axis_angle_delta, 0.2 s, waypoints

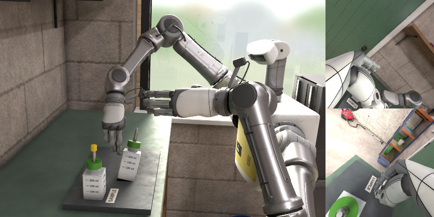R 566 28 997, 0 0 -100, 15 99 0, 0, tips 19 51 131, 26 64 135, 6 48 132, -11 45 64. L 432 243 1239, 32 -94 -14, -94 -34 9, 104, tips 9 10 133, 25 -112 135, 7 -113 135, -11 -113 131. Camera 552 1123 1466, -11 -95 -29, -99 11 3

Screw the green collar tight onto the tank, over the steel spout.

right position: 0.2 0.2 0.0; rotation: 0.30 -0.82 0.49 0.4; gripper: 0.0; thumb: -0.2 -0.9 0.3; index: 0.0 -0.4 0.1; middle: 0.0 0.7 0.4; ring: 0.0 -0.2 0.7
left rotation: 0.66 -0.72 -0.21 0.1
